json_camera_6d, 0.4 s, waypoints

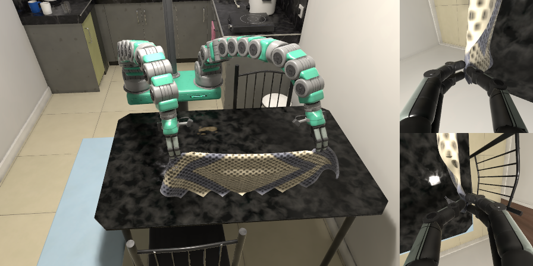R -91 79 1112, 14 92 37, 3 37 -93, 0, tips 0 -10 145, 12 6 147, -12 7 147. L 459 52 1134, 25 94 23, 0 -24 97, 0, tips 0 8 146, 12 -10 147, -12 -9 146. Camera 1818, -1 -76 -65
{"right": {"position": [-0.091, 0.079, 1.112], "rotation": [0.990, -0.140, -0.020, 0.033, 0.366, -0.930], "gripper": 0.000, "thumb": [0.000, -0.010, 0.145], "index": [0.012, 0.006, 0.147], "middle": [-0.012, 0.007, 0.147]}, "left": {"position": [0.459, 0.052, 1.134], "rotation": [-0.968, 0.242, 0.059, 0.000, -0.237, 0.972], "gripper": 0.000, "thumb": [0.000, 0.008, 0.146], "index": [0.012, -0.010, 0.147], "middle": [-0.012, -0.009, 0.146]}}

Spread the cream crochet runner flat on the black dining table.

{"right": {"position": [-0.092, 0.073, 1.147], "rotation": [0.994, -0.110, -0.006, 0.045, 0.460, -0.887], "gripper": 0.000, "thumb": [0.000, 0.006, 0.138], "index": [0.012, -0.006, 0.141], "middle": [-0.012, -0.006, 0.141]}, "left": {"position": [0.458, 0.046, 1.171], "rotation": [-0.978, 0.201, 0.050, -0.021, -0.337, 0.941], "gripper": 0.000, "thumb": [0.000, -0.009, 0.138], "index": [0.012, 0.004, 0.141], "middle": [-0.012, 0.002, 0.141]}}
